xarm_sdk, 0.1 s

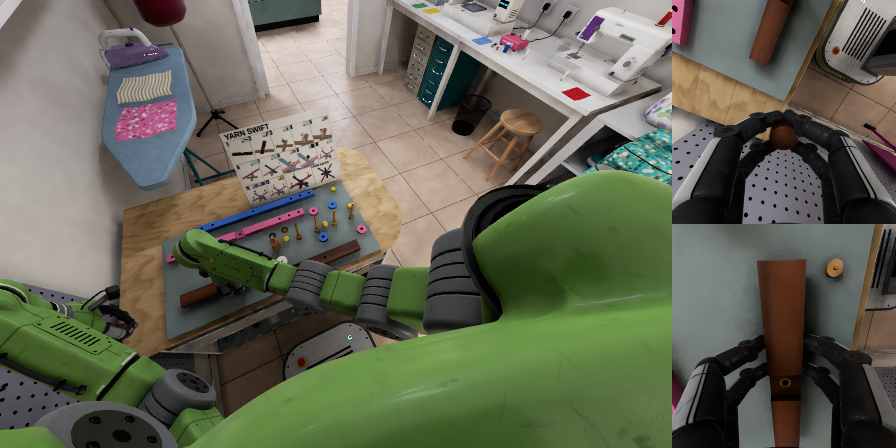R 441 187 37, 0 0 -100, -100 2 0, 33, tips 18 -24 146, 18 25 146, -18 25 146, -18 -24 146. L 357 414 193, 0 0 -100, -92 -39 0, 0, tips 19 5 146, 18 -8 145, -18 -13 147, -18 12 146. Base. Camera 94 -26 785, 47 -21 -86, -42 -91 0
right.set_servo_cartesian([440.7, 186.5, 36.6, 180.0, 0.0, -91.1])
right.set_gripper_position(224)
right.move_thumb(18.4, -24.1, 146.1)
right.move_index(18.4, 25.2, 146.0)
right.move_middle(-18.4, 25.4, 146.1)
right.move_ring(-18.4, -24.1, 145.8)
left.set_servo_cartesian([357.4, 414.1, 193.2, 179.9, -0.1, -66.9])
left.set_gripper_position(0)
left.move_thumb(19.3, 5.1, 145.6)
left.move_index(18.4, -8.4, 144.9)
left.move_middle(-18.4, -12.5, 146.6)
left.move_ring(-18.4, 12.5, 146.5)
base.move(0.0, 0.0, 0.0)

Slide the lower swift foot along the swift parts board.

right.set_servo_cartesian([455.8, 179.0, 30.5, 180.2, 0.0, -90.8])
right.set_gripper_position(124)
right.move_thumb(18.4, 3.5, 134.4)
right.move_index(18.4, -12.5, 128.3)
right.move_middle(-18.4, -12.4, 128.3)
right.move_ring(-18.4, 12.8, 128.4)
left.set_servo_cartesian([357.0, 414.3, 193.3, 180.0, 0.0, -66.9])
left.move_thumb(18.3, 1.2, 143.7)
left.move_index(18.4, -3.2, 142.8)
left.move_middle(-18.4, -3.2, 143.3)
left.move_ring(-18.4, 3.0, 143.1)
base.move(0.1, 0.0, 0.0)
